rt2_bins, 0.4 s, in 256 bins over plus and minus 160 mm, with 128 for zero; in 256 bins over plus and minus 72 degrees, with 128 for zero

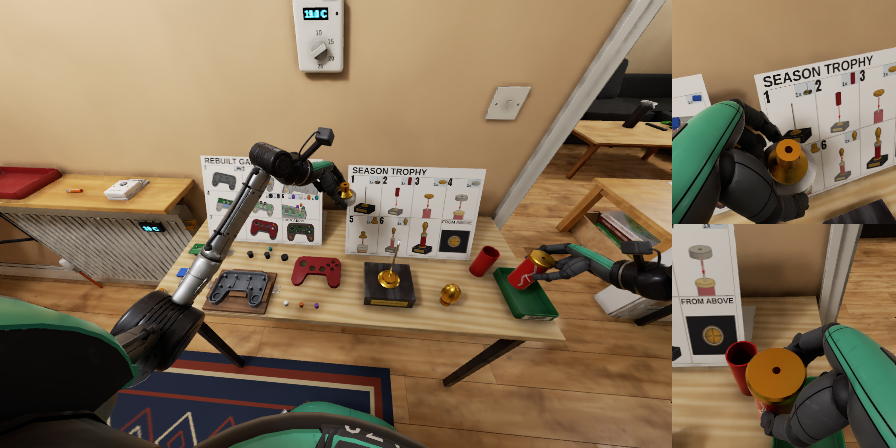R 540 -401 141, 9 59 -80, 99 -15 -1, 41, tips 15 18 124, 24 74 125, 6 74 125, -10 43 56, -22 42 51. L 548 105 281, 7 -58 -81, -99 -13 0, 34, tips 14 -13 124, 15 -79 125, 6 -45 63, -10 -43 56, -22 -42 51. Base. Camera 98 19 627, 70 17 -70, 23 -97 -1

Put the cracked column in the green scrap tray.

0 128 127 114 129 128 128 186 128 128 128 128 128 128 128 128 128 128 128 128 128 128 128 128 128 128 128 128 128 205 128 128 128 128 128 128 128 128 128 128 128 128 128 128 128 128 128 128
